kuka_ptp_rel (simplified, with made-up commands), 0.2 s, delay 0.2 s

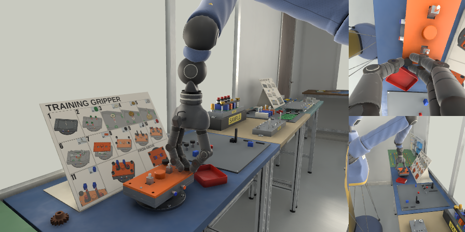R joints 123 4 -120 124 -51 11 -157, 539 107 78, 4 1 -100, 100 4 4, 10, tips 0 -17 176, 15 16 177, -15 14 177. Torso joints 663. Base. Camera 185 646 342, 59 -79 -19, -80 -60 -1

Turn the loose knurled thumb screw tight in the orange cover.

PTP_REL {A1 -0.99, A2 0.09, A3 1.27, A4 -0.57, A5 -2.09, A6 0.60, A7 20.59}
GRIP(0.0)
SET_torso({t1 -1.0})
